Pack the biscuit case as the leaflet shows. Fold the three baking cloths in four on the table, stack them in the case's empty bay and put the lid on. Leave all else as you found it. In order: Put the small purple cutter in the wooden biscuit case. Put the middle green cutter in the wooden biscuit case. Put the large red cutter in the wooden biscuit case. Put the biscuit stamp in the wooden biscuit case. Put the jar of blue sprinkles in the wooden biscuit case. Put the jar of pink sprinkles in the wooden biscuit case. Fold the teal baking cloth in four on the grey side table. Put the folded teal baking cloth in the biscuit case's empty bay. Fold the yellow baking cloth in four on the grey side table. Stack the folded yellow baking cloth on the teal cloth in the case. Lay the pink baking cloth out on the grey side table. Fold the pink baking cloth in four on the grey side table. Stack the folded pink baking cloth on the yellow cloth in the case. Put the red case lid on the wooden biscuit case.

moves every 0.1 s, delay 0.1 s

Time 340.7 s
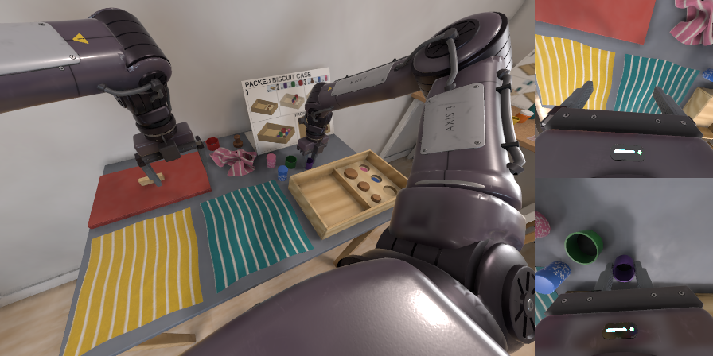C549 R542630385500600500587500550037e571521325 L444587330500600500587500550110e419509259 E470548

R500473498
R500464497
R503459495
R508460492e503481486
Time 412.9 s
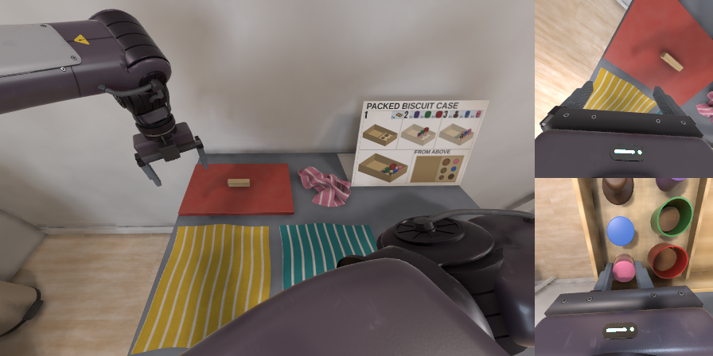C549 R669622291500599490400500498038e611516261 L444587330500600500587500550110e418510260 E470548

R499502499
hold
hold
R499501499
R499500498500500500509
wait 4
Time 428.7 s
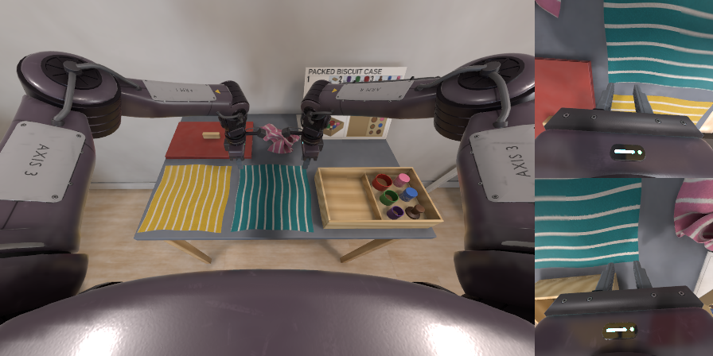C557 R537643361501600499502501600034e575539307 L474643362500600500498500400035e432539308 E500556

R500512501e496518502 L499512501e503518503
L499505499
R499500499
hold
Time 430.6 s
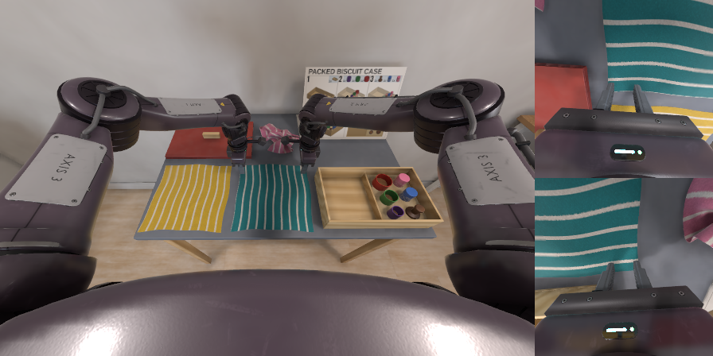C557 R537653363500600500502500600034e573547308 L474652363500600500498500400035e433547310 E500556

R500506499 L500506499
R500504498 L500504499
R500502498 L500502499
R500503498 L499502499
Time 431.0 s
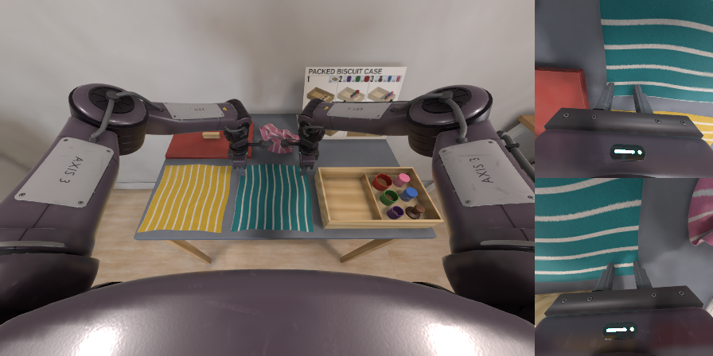C557 R537656363501600500502500600034e573549309 L474656363500600500498500400035e434549310 E500556

hold
hold
R500502498500500500495 L499501499500500500495
L499500498
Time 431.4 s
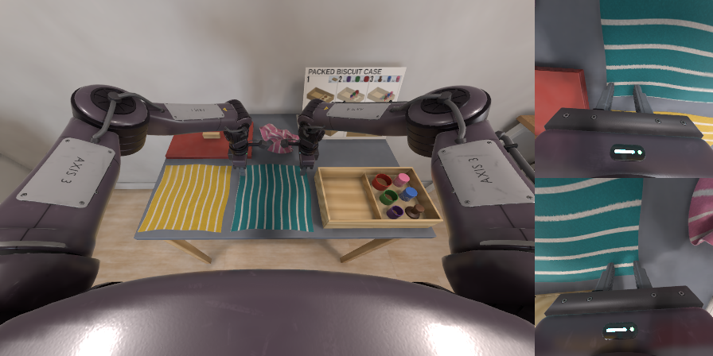C557 R537656364501600500502500600034e573549309 L474656363500600500498500400035e435549310 E500556

R500501497499500500494 L499500497500500500494
R500501496499500500494 L500500496
R500501495 L500500496
R500501494500500500494 L499500496500500500494
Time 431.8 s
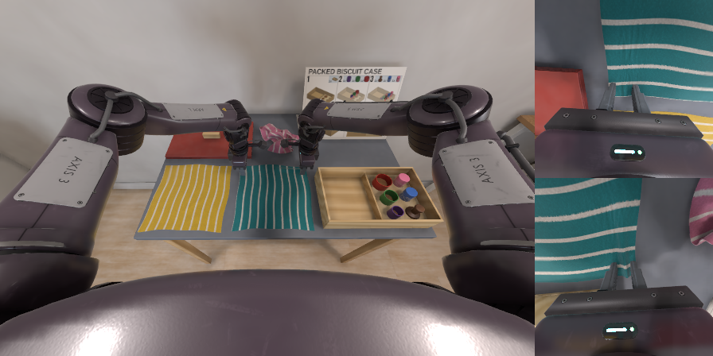C557 R537656363501600500502500600023e573549309 L474656362500600500498500400029e434549310 E500556

R500501495 L499500495
R500501495500500500494 L500501495500500500494
R500501495 L500501496
R500501495500500500497 L500500496500500500494
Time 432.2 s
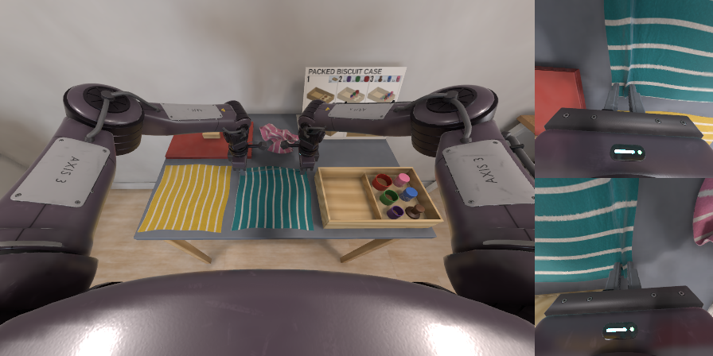C557 R536656361500600500502500600011e574548309 L474656361500600500498500400017e433549310 E500556

R500501495 L499500495
R500501495499500500497 L499501495500500500497
R500501495 L499500496
R500501495500500500500 L499500496500500500497
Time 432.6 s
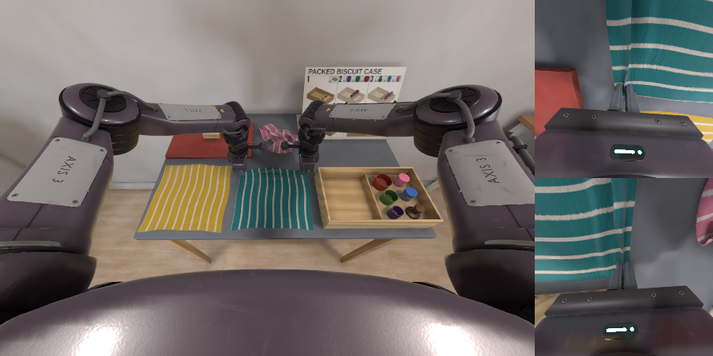C557 R536656360500600500502500600002e575548308 L474656360500600501498501400005e432548310 E500556

hold
hold
hold
R501499497 L500498497
R501496495 L500495496500500500504
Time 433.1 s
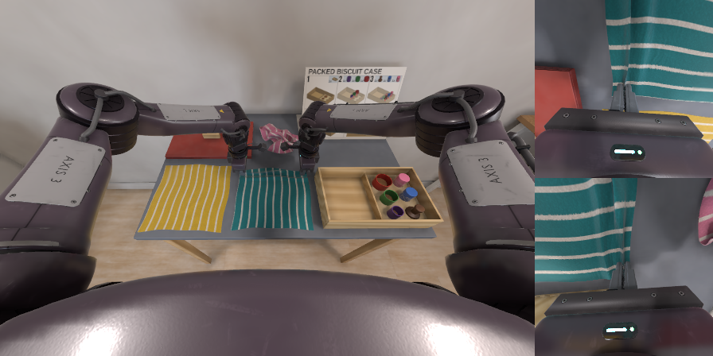C557 R536656360500600500502500600002e576548308 L474656359500600501498501400002e431548310 E500556

R500490493501500500500 L500490494501500500500
R500484491502500500500 L500485491502500500500
R499481489502500500500 L499481489502500500500
R500479488502500500500 L499479487502500500500
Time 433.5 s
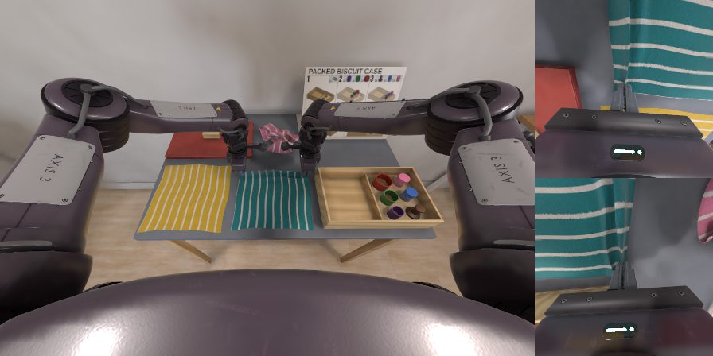C557 R536652357500600501502499600002e579545306 L474652357500600502498502400002e428545308 E500556

R500479487502500500500 L499479486502500500500e490485496
R499480486502500500500 L499480486502500500500
R499482484503500500500 L499482484503500500500
R500484483504500500500 L499483483503500500500
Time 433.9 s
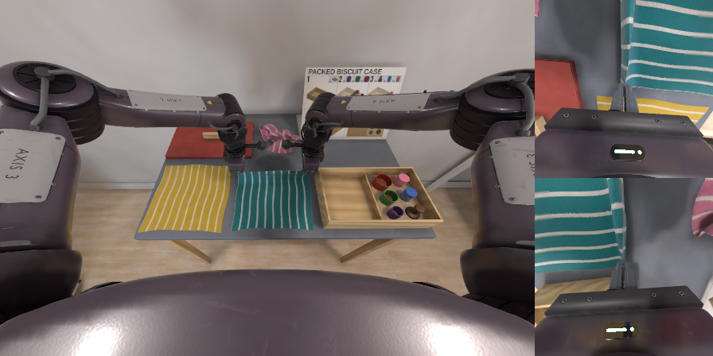C557 R536644352500600505502495600002e585540304 L474643352500600505498505400002e422539307 E500556

R499484481504500500500e512489492 L499484482504500500500
R499485480504500500500e509490493 L499486481504500500500
R500487480504500500500e509493493 L499488479504500500500
R500489479504500500500 L499489479504500500500
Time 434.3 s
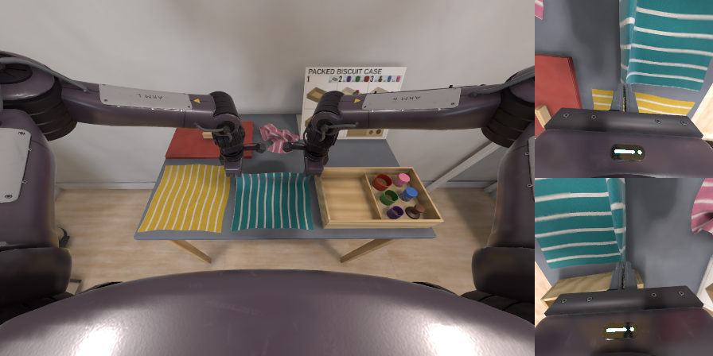C557 R536637344500599511502489599002e592535300 L473636344500599511498511401002e415535303 E500556

R499492478504500500500 L499493478504500500500
R499496477504500500500 L499496477504500500500
R500500478505500500500 L499500477505500500500
R500503478505500500500 L499503477505500500500e497499498
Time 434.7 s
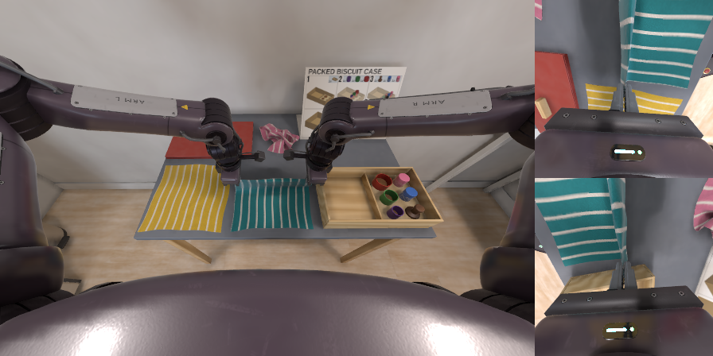C557 R536633335500599517502483599002e597533296 L473633335501598517498517402002e410533301 E500556

R500507478504500499500 L499507478504500500500
R499510479504500499500 L499510479504500500500
R499511480504500500500 L499512480504500500500
R500512480504500500500 L499512480504500500500
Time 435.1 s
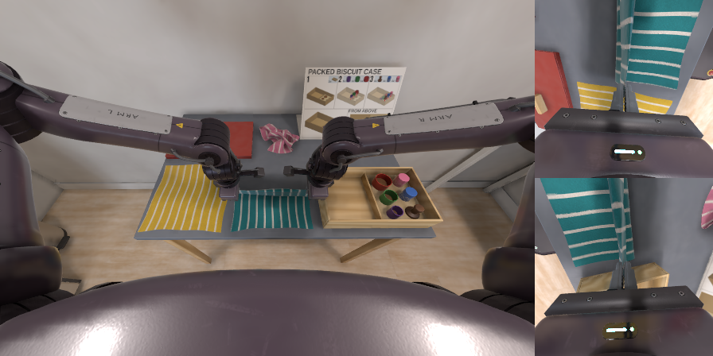C557 R536636326501597524501476597002e599535296 L473636326501597524498524403002e408533300 E500556

R500514481504500500500e497505503 L499513481504500500500
R500515481504500500500e496507504 L499515481504500500500
R500515483503500500500 L499516483503500500500
R500515485503500500500 L499516485503500500500
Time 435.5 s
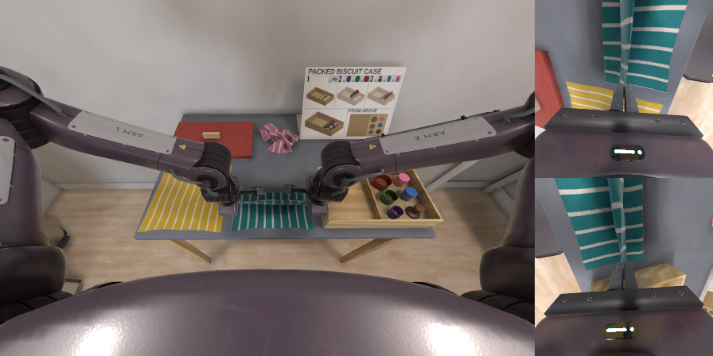C557 R536642318501595530502470595002e599538296 L473642318501595530499530405002e409537301 E500556

R500514488 L499513487
R500511490502500499500 L499510490502500500500e506506504
R500507492 L500507493
R500504495501500500500 L500505495
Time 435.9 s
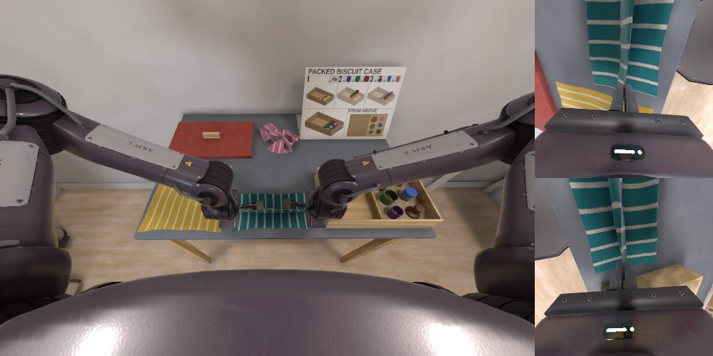C557 R535649313501594533501467594002e597543298 L472648312501594533499533406002e411542303 E500556

L499502497
R500500498
hold
R500499499
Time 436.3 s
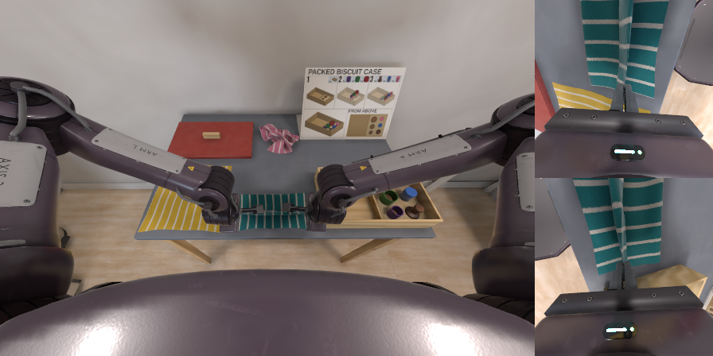C557 R535650312501594534501466594002e597544298 L472650311501594534499534406002e412543304 E500556

hold
R500500500499500500500 L500500499499500500500
R499502500497500500500 L500502498497500500500
R499505499494500500500 L499505497494500501500
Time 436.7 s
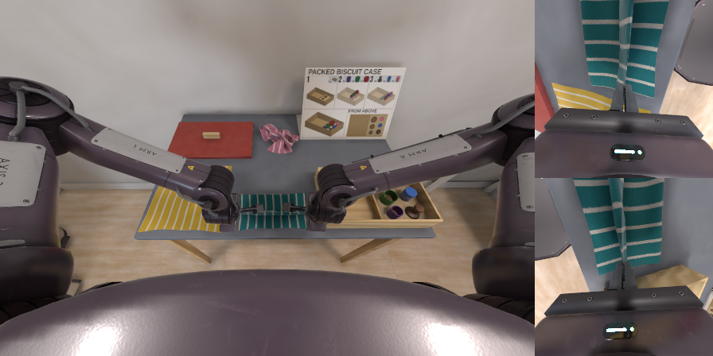C557 R535650312501595532502468595002e597544298 L472650311501595532499532405002e411543304 E500556

R499506499491500500500 L499507496492500501500
R499507500490500500500 L500507495490500500500
R499506500490500500500 L500506495489500500500
R499504499490500500500 L500503496489500500500
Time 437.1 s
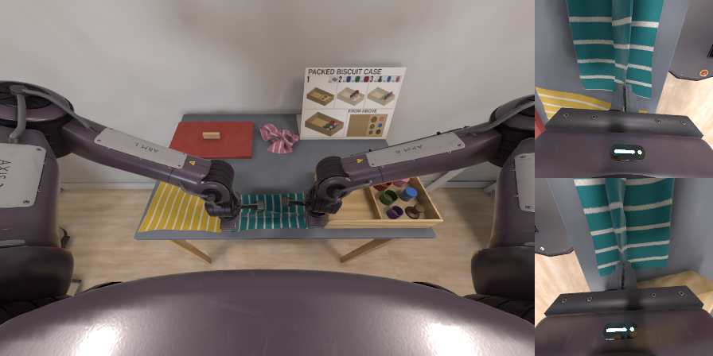C557 R535653312501598519502481598002e597545298 L472653310500598520498520402002e411544303 E500556

R500501499490500500500 L500501498490500500500
R500499499490500500500 L500500499491500500500
R500499499491500500540 L500499499492500500540
R500500499494500500540 L500499499494500500540
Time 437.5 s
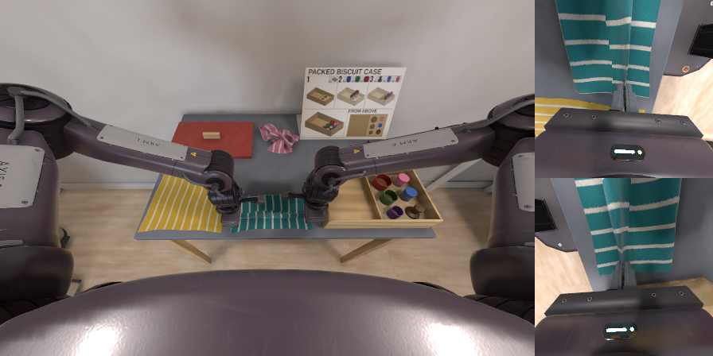C557 R535654312501600504502496600002e596545299 L472654309500600505498505400002e410544303 E500556

R499500499497500500540 L500499500496500500540
R499499499499501500540 L500499499498500500539
R500499499500501500540
R500499499500500500533
